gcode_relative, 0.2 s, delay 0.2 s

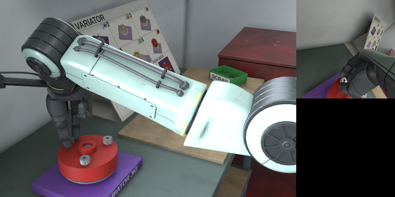R 681 -10 894, 1 1 -100, 50 -87 0, 10, tips 19 41 148, 31 70 150, 8 70 150, -14 52 68. Camera 238 451 1278, 44 -79 -43, -88 -48 0

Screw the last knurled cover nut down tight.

G91 G1 X-0.1 Y-1.1 Z3.4 A-0.2 B0.2 C4.5 S12.0
M100 (thumb) -0.5 -2.1 0.5
M100 (index) 0.1 1.5 0.5
M100 (middle) -0.1 1.5 0.5
